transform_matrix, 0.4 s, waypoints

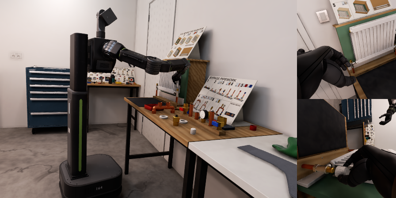R 585 -293 964, 54 17 -82, -30 95 0, 10, tips 13 22 104, 14 53 105, 5 38 53, -9 36 47, -18 35 43. L 448 230 1083, 10 -53 -84, -95 20 -24, 24, tips 13 -21 105, 18 -57 105, 3 -57 105, -11 -57 102, -23 -59 91. Base. Camera -428 -1483 1078, 53 83 -16, 85 -52 7
right matrix: -0.783 -0.303 0.542 0.585 -0.251 0.953 0.171 -0.293 -0.569 -0.002 -0.823 0.964; gripper: 0.010; thumb: 0.013 0.022 0.104; index: 0.014 0.053 0.105; middle: 0.005 0.038 0.053; ring: -0.009 0.036 0.047; little: -0.018 0.035 0.043
left matrix: -0.299 -0.949 0.097 0.448 -0.821 0.204 -0.533 0.230 0.486 -0.239 -0.841 1.083; gripper: 0.024; thumb: 0.013 -0.021 0.105; index: 0.018 -0.057 0.105; middle: 0.003 -0.057 0.105; ring: -0.011 -0.057 0.102; little: -0.023 -0.059 0.091
base: 0.000 0.000 0.000

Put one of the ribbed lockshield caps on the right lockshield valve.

right matrix: -0.776 -0.317 0.545 0.589 -0.264 0.948 0.176 -0.289 -0.573 -0.008 -0.820 0.958; gripper: 0.000; thumb: 0.016 0.039 0.098; index: 0.016 0.036 0.099; ring: -0.009 0.035 0.047
left matrix: -0.300 -0.949 0.097 0.448 -0.821 0.205 -0.533 0.230 0.486 -0.240 -0.840 1.083; index: 0.017 -0.057 0.105
